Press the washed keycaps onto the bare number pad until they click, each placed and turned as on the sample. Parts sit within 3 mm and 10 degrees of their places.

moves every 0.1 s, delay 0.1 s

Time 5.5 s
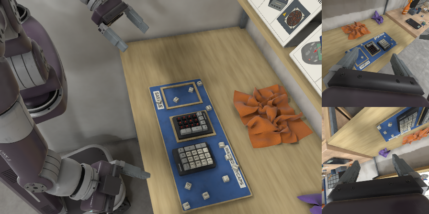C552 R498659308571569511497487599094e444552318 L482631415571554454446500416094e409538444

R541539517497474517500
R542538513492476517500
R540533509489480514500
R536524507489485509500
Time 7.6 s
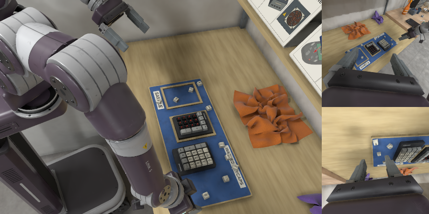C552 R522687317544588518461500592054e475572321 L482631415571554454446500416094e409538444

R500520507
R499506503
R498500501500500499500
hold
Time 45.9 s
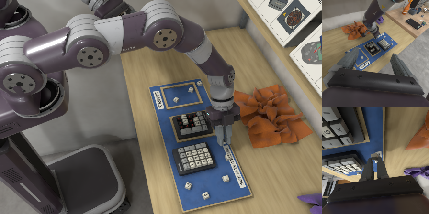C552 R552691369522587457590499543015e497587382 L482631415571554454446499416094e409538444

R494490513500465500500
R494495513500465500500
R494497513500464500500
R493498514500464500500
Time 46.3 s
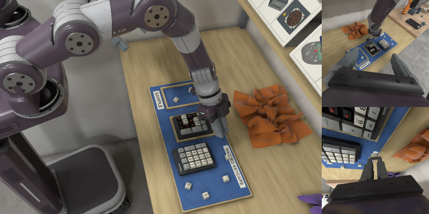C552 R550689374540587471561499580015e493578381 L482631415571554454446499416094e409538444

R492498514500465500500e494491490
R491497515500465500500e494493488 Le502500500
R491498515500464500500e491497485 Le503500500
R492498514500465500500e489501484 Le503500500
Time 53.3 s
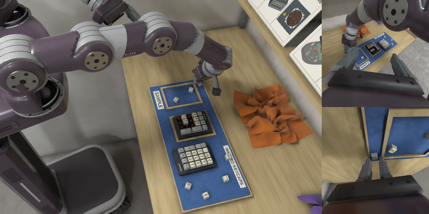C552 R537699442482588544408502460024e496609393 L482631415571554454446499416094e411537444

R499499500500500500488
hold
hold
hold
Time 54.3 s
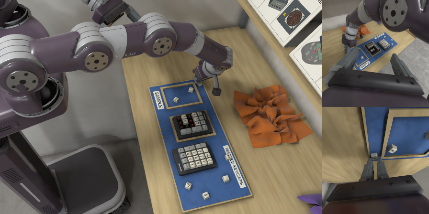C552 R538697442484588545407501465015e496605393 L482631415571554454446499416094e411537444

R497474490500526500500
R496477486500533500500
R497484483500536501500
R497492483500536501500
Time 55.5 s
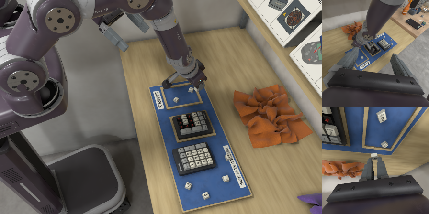C552 R536687422540588526447500585015e482577391 L482631415571554454446499416094e411537444

R499498493500514500500
R497498492500515500500
R495499491500516500500
R495500489500517500500
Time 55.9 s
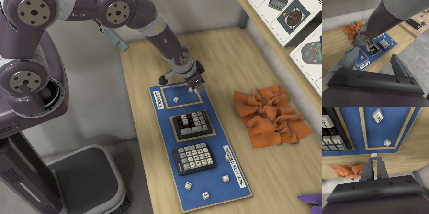C552 R535687419544588518464499593015e468586386 L482631415571554454446499416094e411537444

R497500490500516500500
R497500489500519500500e489510499 Le502500500
R495501484500528500500e491508502 Le503500500
R494500480500534500500e497504506
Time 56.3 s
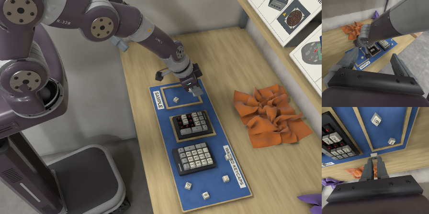C552 R534688413547588500502499600015e462591385 L482631415571554454446499416094e412537444

R493500480500536500500e502501509
R493501480499537500500e508500511
R492502479499537500500e511501511
R491503479500537500500e511504509
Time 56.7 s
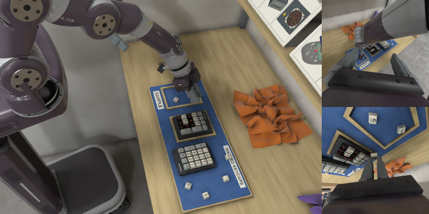C552 R531688405542588478548499588015e464591389 L482631415571554454446500416094e413536443

R491503480500537500500
R490502480500537501500
R490502480500537501500e519504505
R491503483500533500500
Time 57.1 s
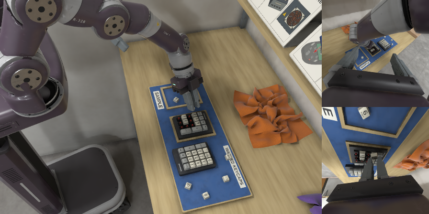C552 R528689396523589460587499549015e470593392 L482631415571554454446500416094e413536443

R492505487500526500500e519500505 Le494503500
R494505491500517500500e516498503
Re508499501
hold
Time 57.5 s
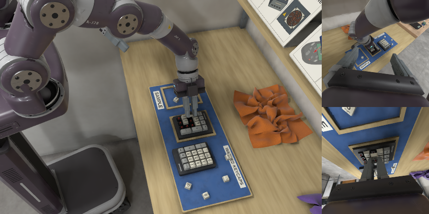C552 R526691392512589455597499524015e476593393 L482631415571554454446499416094e411537444

R498500500500500500500
hold
R499500500
R499503500
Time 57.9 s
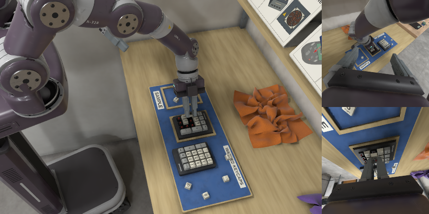C552 R526692392511589455597499523015e476593393 L482631415571554454446499416094e412537444

R498505500
R499505500500500500500e504502503
R499504500e505500503 Le499500500
hold
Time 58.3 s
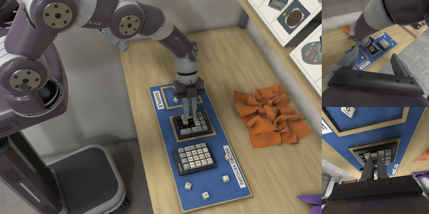C552 R526694392511589455597500523015e477594394 L482631415571554454446499416094e412537444

hold
hold
hold
R499499500500500500514
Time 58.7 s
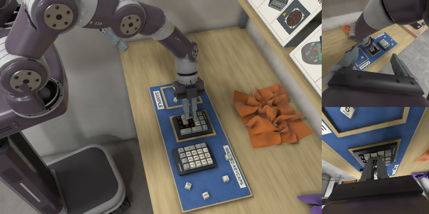C552 R526694392511589455597499523016e477594394 L482631415571554454446499416094e411537444

R499499500500500500506
hold
hold
R499498499
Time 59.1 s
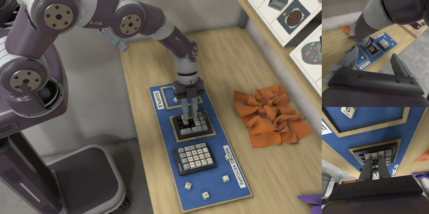C552 R526694392511589455597500523021e477594394 L482631415571554454446499416094e411537444

R499495499
R499494499
hold
R499498500
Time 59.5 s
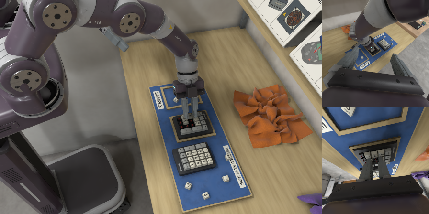C552 R526692392511589455597500523021e477593393 L482631415571554454446499416094e411537444

R499499500500500500479
hold
hold
hold
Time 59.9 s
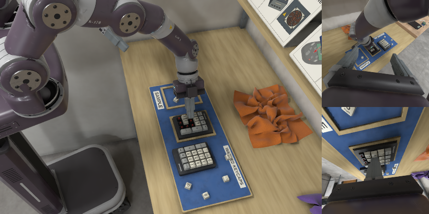C552 R526692392511589455597500523000e477593393 L482631415571554454446499416094e411537444

hold
R499503500e504501503
R499509500e506505504 Le500500500
R499508500e505504503
R499505500500500500500e503503501
Re501504501
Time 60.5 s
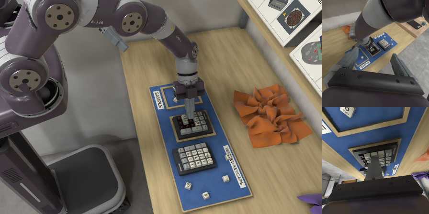C552 R526694392512588455597499523000e479593394 L482631415571554454446500416094e412537444

hold
R499504500
R500496499500497500500
R501486497500494500524e499482498 Le500499500
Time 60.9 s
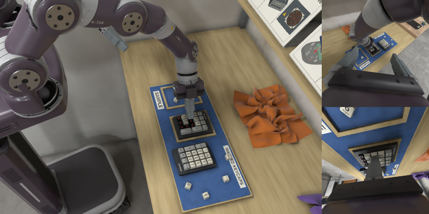C552 R526694392512588454597500525000e478593394 L482631415571554454446499416094e412537444

R507483488501485500500
R512487477501475500500
R515491468500470500500
R518492463500468500500
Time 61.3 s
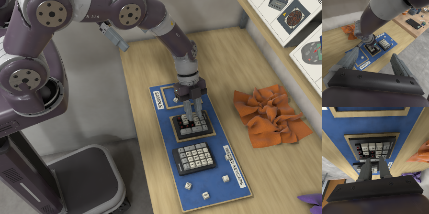C552 R531688383526589461584500555024e477584387 L482631415571554454446499416094e412537444

R520494462500468500500
R520495462500469500500
R518497462499469499500
R518498462499468499500
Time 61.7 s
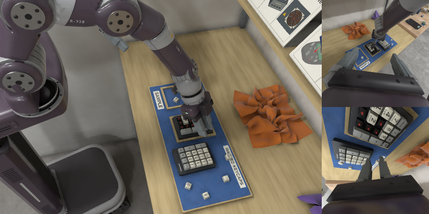C552 R541687366541589477549500587024e477580372 L482631415571554454446499416094e412537444

R518500462500469500500
R518502462500469500500
R519504462500469499500
R518506463500469499500
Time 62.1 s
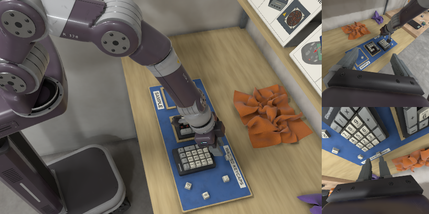C552 R548688352546589496509500600024e483580355 L482631415571554454446499416094e412537444

R514508469500475499500
R509510477500482499500
R505506487500490499500
hold
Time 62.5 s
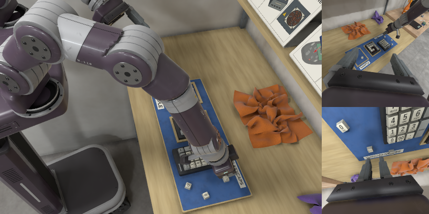C552 R554692340545588512474500597024e489585343 L482631415571554454446500416094e412537444

hold
hold
R499499500
hold
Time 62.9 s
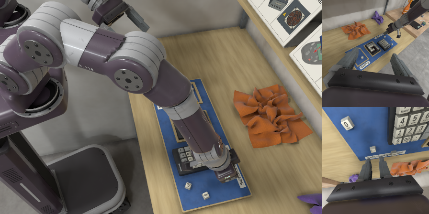C552 R554692340546588512474500597024e489585343 L482631415571554454446499416094e412537444

R499502500
R500510500
R500516500
R499514500
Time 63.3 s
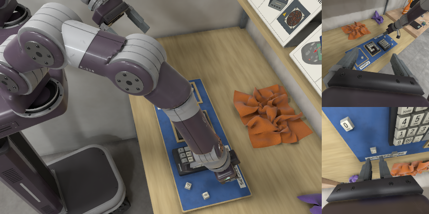C552 R555696340545588512474500597024e490589342 L482631415571554454446499416094e412537444

R498508500
R499503500
R499501500
hold
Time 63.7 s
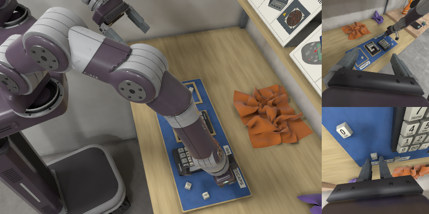C552 R555699339546588512474500597024e490591342 L482631415571554454446499416094e412537444

hold
R499498500500500500488
Re497503501 Le501500500
hold
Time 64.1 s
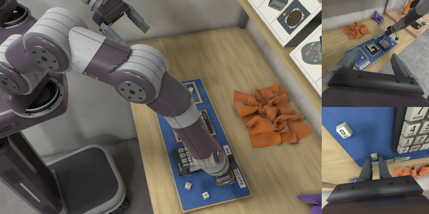C552 R555699339545588512474500597015e489592342 L482631415571554454446499416094e412537444

hold
R498499501500500499496
hold
hold
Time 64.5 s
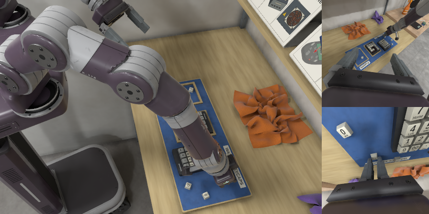C552 R555699339546588512474500597015e488592343 L482631415571554454446499416094e412537444

R495488506500507500500
R490477512500516500500
R483471521500526501500
R476473529500532501500
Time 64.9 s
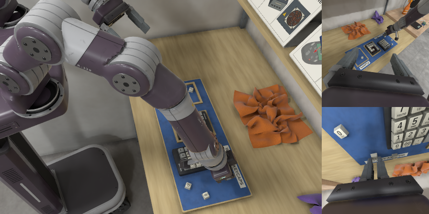C552 R552693343548588505491500600015e484584350 L483631415571554454446500416094e412537444

R472482533500535501500
R470492533500537501500
R471497532500537501500
R471499533500537501500e492500535
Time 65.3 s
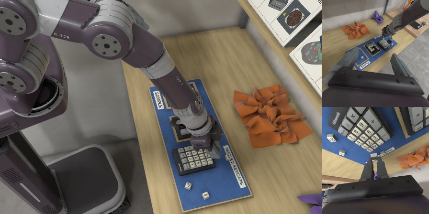C552 R540687356543588481542499591015e473581367 L482631415571554454446499416094e412537444

R470502534500537500500e498502534
R470504534500537500500
R470505534500537501500
R470506533501535501500
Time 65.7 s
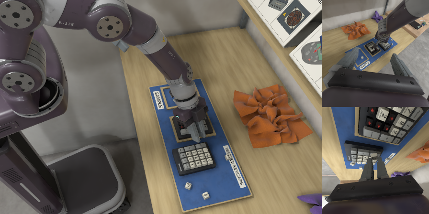C552 R527688372524588459587499549015e472583381 L482631415571554454446500416094e412537444

R475507527501528500500
R482507519501520500500
R491505510500510501500
R496502503500503501500
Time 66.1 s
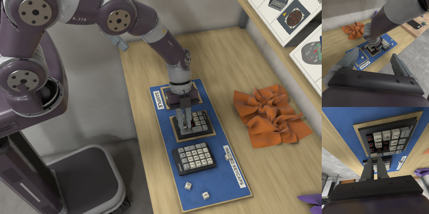C552 R519691381510588454598500521015e473587387 L482631415571554454446499416094e412537444

hold
hold
R499503500500501500500
R499507500
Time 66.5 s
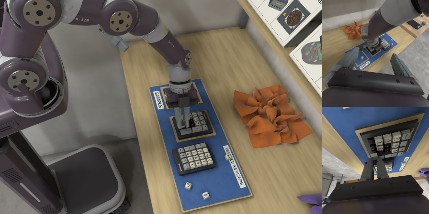C552 R519692381510589455598500521015e474588387 L482631415571554454446499416094e412537444

R499507500
R499504500
R499501500
hold
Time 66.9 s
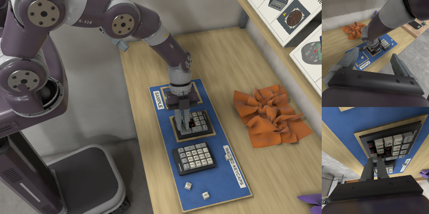C552 R519694381509589455598500520015e474590388 L482631415571554454446499416094e412537444

hold
R499499500500500500514
R499499500500501500506
hold
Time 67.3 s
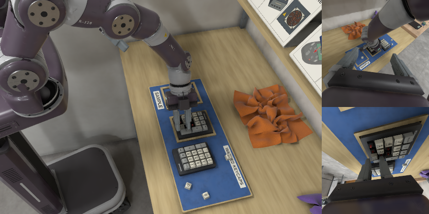C552 R519694381509589455598500519021e474590388 L482631415571554454446499416094e412537444

hold
hold
R499495499
R499492499500499499479
R498494500
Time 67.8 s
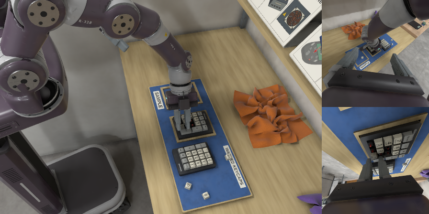C552 R519693380510589455598499520000e474589387 L482631415571554454446499416094e412537444

R498498500500500500500
R499504500
R500509500
R499507500
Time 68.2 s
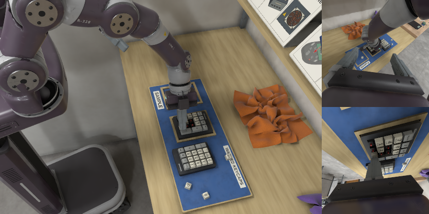C552 R519694380509589454598500520000e474590387 L482631415571554454446500416094e412537444

R499505500
hold
hold
R500495498
R501485494500499500524
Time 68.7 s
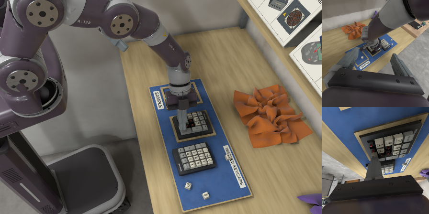C552 R519694380509589454598500520000e474589387 L482631415571554454446499416094e412537444

R505483482500497500500
R507488469500495500500
R510491458500494500500
R512492452500495500500
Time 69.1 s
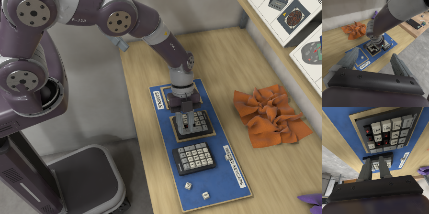C552 R522688368512589455596500526024e474584379 L482631415571554454446499416094e412537444

R513494451500495500500
R513496450500494500500
R513499450500494499500
R513501450499495499500
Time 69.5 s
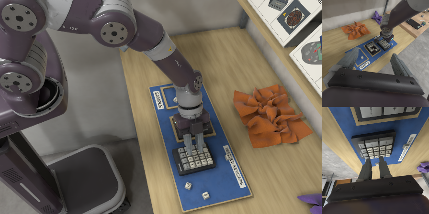C552 R529687346516589458594500534024e476582367 L482631415571554454446499416094e412537444

R513503450499495499500
R512506452499495500500
R509509462499495500500
R506510474
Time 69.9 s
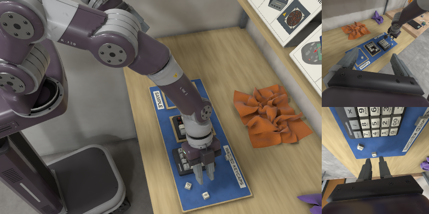C552 R534690328518589458592500540024e479586355 L482631415571554454446499416094e412537444

R503506487500498499500
hold
hold
hold
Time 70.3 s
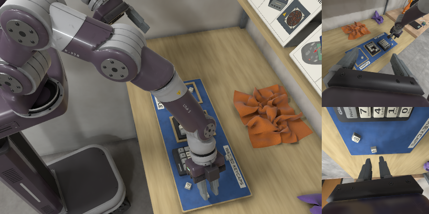C552 R536692323519589459591500542024e480588353 L482631415571554454446499416094e412537444

hold
hold
R500508499
R499516499
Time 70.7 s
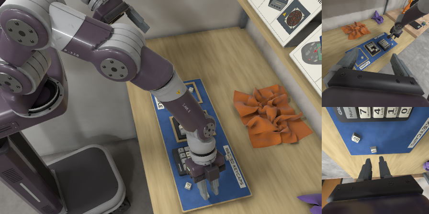C552 R536695323519589459591500542024e480590353 L482631415571554454446500416094e412537444

R499515500499501499500
R499510501
R498505501500500500500
R499501500
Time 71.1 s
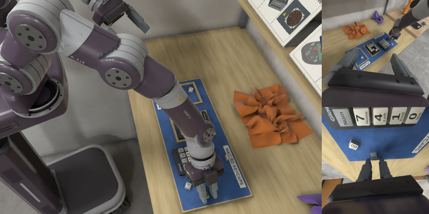C552 R536699323519589458591500542024e481594353 L482631415571554454446499416094e412537444

R499500500
hold
hold
R499498501500500500488
hold
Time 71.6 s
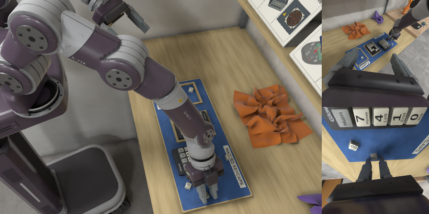C552 R536699323519589458591500542024e481595353 L482631415571554454446499416094e412537444

hold
hold
hold
R498499500500500499496
hold
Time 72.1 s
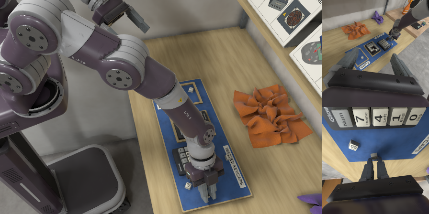C552 R536699323519589458591500542015e481595353 L482631415571554454446499416094e412537444

hold
hold
R499488505500492500500
R498478512500484500500
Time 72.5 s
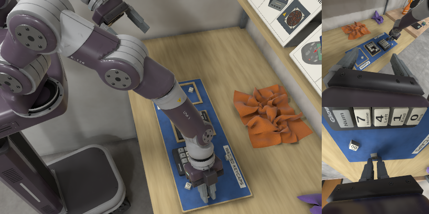C552 R536699323520589459590499543015e480593353 L482631415571554454446499416094e412537444

R496473521500475500500
R494475528500468500500
R494483532500465501500
R494491533500464501500
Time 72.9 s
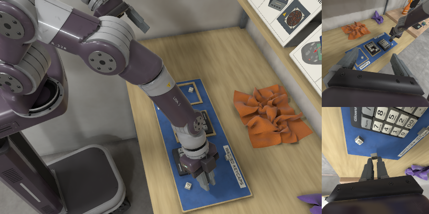C552 R535688332536588469566499575015e471582356 L482631415571554454446499416094e412537444

R494495533500464500500
R493496533501464500500
R492496534501463500500
R491497534501463500500
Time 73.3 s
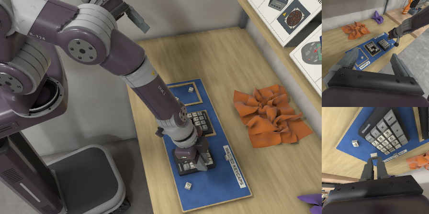C552 R532686348547588494513501599015e465579356 L482631415571554454446499416094e412537444

R490498534501463500500
R490499533501464501500
R491499533500464500500
R490500533501463500500
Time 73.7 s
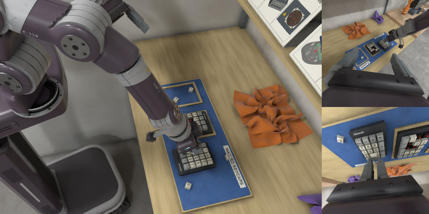C552 R529686360544589515466501594015e466577356 L482631415571554454446500416094e412537444

R489500533501463500500
R488501532500464500500
R487502532500464500500
R487502532501464500500
